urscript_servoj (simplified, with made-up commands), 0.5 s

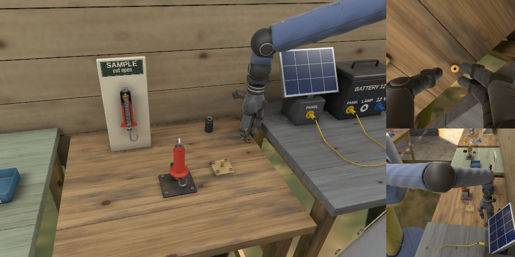R joints 112 40 -130 103 -62 11 -149, 769 -294 54, 0 0 -100, 49 -87 0, 30, tips 0 -27 177, 15 25 178, -15 25 178. Torso joints 630. Base. Camera 60 318 678, 74 -38 -56, -44 -90 3
servoj([1.9579, 0.6912, -2.2627, 1.7980, -1.0827, 0.1911, -2.6036])
rq_move(205)
set_thumb([0.000, -0.027, 0.177])
set_index([0.015, 0.025, 0.178])
set_middle([-0.015, 0.025, 0.178])
set_torso([0.630])
set_base([0.000, 0.000, 0.0000])

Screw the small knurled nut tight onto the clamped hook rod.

servoj([1.9475, 0.6948, -2.2727, 1.7925, -1.0693, 0.1761, -2.6124])
set_thumb([0.000, -0.027, 0.176])
set_base([0.000, 0.000, -0.0003])
